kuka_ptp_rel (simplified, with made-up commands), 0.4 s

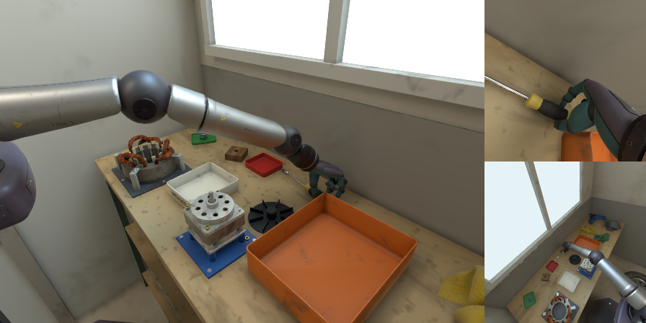R joints 23 91 10 27 -35 23 16, 793 -293 848, -1 -20 -98, 95 -31 6, 35, tips 16 17 126, 22 54 120, 6 80 125, -10 40 66, -22 39 59. Torso joints 797. Base. Camera 221 -652 1360, 51 69 -51, 78 -62 -5

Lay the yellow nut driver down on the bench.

PTP_REL {A1 -0.01, A2 0.08, A3 0.05, A4 -0.15, A5 0.02, A6 0.08, A7 -0.07}
GRIP(37.4)
SET_thumb({thumb_x -1.3, thumb_y -14.6, thumb_z 1.6})
SET_index({index_x 0.9, index_y 10.6, index_z 3.9})
SET_middle({middle_x 0.0, middle_y 2.1, middle_z 0.0})
